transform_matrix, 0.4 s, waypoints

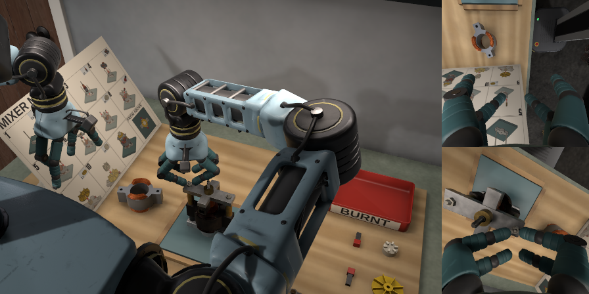R 476 -30 145, 0 0 -100, -38 92 0, 10, tips 19 -13 109, 19 13 109, -19 12 109, -19 -12 109. L 392 195 211, 0 -1 -100, -100 6 0, 112, tips 19 64 132, 19 -71 129, -19 -24 131, -19 24 131. Base. Camera -116 -324 780, 72 27 -64, 34 -94 -1
right matrix: -0.924 -0.383 0.001 0.476 -0.383 0.924 0.001 -0.030 -0.001 0.001 -1.000 0.145; gripper: 0.010; thumb: 0.019 -0.013 0.109; index: 0.019 0.013 0.109; middle: -0.019 0.012 0.109; ring: -0.019 -0.012 0.109
left matrix: -0.057 -0.998 -0.003 0.392 -0.998 0.057 -0.010 0.195 0.010 0.002 -1.000 0.211; gripper: 0.112; thumb: 0.019 0.064 0.132; index: 0.019 -0.071 0.129; middle: -0.019 -0.024 0.131; ring: -0.019 0.024 0.131
base: 0.000 0.000 0.000

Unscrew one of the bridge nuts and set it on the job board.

right matrix: -0.923 -0.385 0.001 0.476 -0.385 0.923 0.002 -0.030 -0.001 0.001 -1.000 0.145; gripper: 0.002; thumb: 0.019 -0.009 0.108; index: 0.019 0.007 0.107; middle: -0.019 0.005 0.108; ring: -0.019 -0.005 0.108
left matrix: -0.057 -0.998 -0.003 0.392 -0.998 0.057 -0.009 0.194 0.009 0.002 -1.000 0.211; thumb: 0.019 0.064 0.131; middle: -0.019 -0.024 0.132
